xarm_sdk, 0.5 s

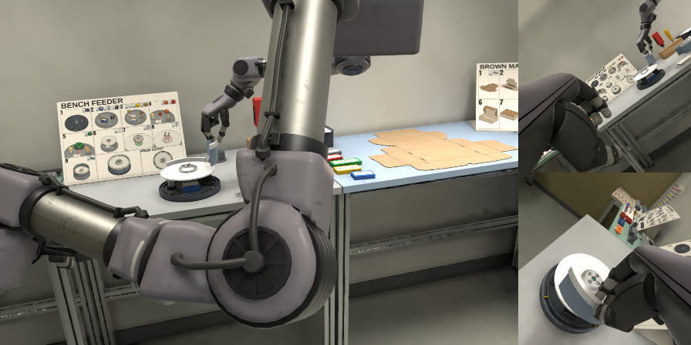R 458 -489 158, 6 3 -100, 88 47 7, 3, tips 15 37 124, 21 55 125, 5 55 125, -12 43 55, -28 40 51. L 431 220 176, 25 -50 -83, -36 74 -56, 40, tips 15 -20 124, 23 -75 125, 5 -74 125, -11 -40 66, -27 -37 59. Base. Camera -47 716 503, 28 -90 -34, -96 -27 -6
right.set_servo_cartesian([458.0, -488.6, 158.5, 176.2, 0.2, 117.8])
right.set_gripper_position(26)
right.move_thumb(14.9, 37.5, 124.0)
right.move_index(21.2, 55.5, 125.2)
right.move_middle(5.0, 55.4, 125.4)
right.move_ring(-11.8, 42.6, 55.4)
right.move_little(-27.8, 40.3, 51.2)
left.set_servo_cartesian([430.7, 220.4, 176.3, -145.9, 0.0, -154.0])
left.set_gripper_position(352)
left.move_thumb(14.8, -19.7, 124.5)
left.move_index(23.0, -74.6, 125.2)
left.move_middle(5.0, -74.3, 125.3)
left.move_ring(-11.3, -39.8, 65.7)
left.move_little(-27.0, -37.4, 59.4)
base.move(0.0, 0.0, 0.0)

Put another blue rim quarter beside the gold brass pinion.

right.set_servo_cartesian([460.5, -481.6, 158.8, 176.6, 0.2, 120.7])
right.set_gripper_position(3)
right.move_thumb(16.1, 50.7, 119.6)
right.move_index(20.7, 49.6, 123.3)
right.move_middle(5.0, 49.1, 122.2)
right.move_ring(-11.6, 42.6, 55.3)
right.move_little(-27.6, 40.4, 51.2)
left.set_servo_cartesian([430.4, 220.1, 176.2, -146.0, 0.0, -154.0])
left.set_gripper_position(350)
left.move_thumb(14.8, -19.5, 124.5)
left.move_index(22.6, -74.7, 125.2)
left.move_middle(5.0, -74.4, 125.3)
left.move_ring(-11.5, -40.0, 65.5)
left.move_little(-27.5, -38.2, 58.9)
base.move(0.0, -0.3, 0.0)
